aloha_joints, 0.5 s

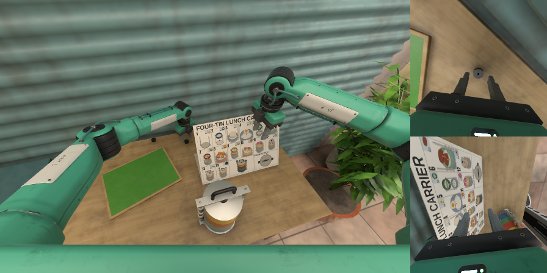R joints 79 47 -75 110 -95 99 130, 547 -215 282, 0 0 -100, -93 -38 0, 43. L joints 69 14 -87 54 74 -76 85, 726 109 43, 1 0 -100, 69 -72 0, 44. Torso joints 727. Base. Head 0 48. Camera 136 -1 716, 67 0 -75, 0 -100 0
[1.204, 0.251, -1.518, 0.945, 1.291, -1.325, 1.487, 0.40, 1.373, 0.817, -1.304, 1.926, -1.660, 1.729, 2.266, 0.40, 0.727, 0.000, 0.000, 0.000, 0.000, 0.836]

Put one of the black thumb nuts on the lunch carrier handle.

[1.185, 0.245, -1.514, 0.924, 1.286, -1.305, 1.481, 0.40, 1.373, 0.817, -1.304, 1.927, -1.660, 1.729, 2.266, 0.40, 0.727, 0.000, 0.000, 0.000, -0.001, 0.836]
